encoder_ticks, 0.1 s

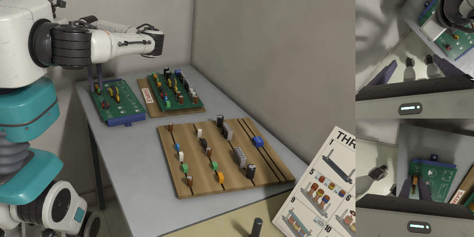R joints 75 23 -85 93 -103 90 32, 459 -71 36, 0 0 -100, 61 -80 0, 23. L joints 148 -1 -135 112 -30 47 -119, 345 22 176, 0 0 -100, 0 -100 0, 128. Torso joints 347. Base. Camera -607 -643 643, 82 17 -54, 23 -97 3
2906,2312,1083,3104,873,3071,2410,23,3732,2032,510,3324,1711,2585,699,128,347,0,0,2048

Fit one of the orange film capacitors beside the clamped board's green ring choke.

2905,2313,1082,3103,870,3070,2409,29,3731,2031,509,3323,1711,2586,699,128,347,0,0,2048
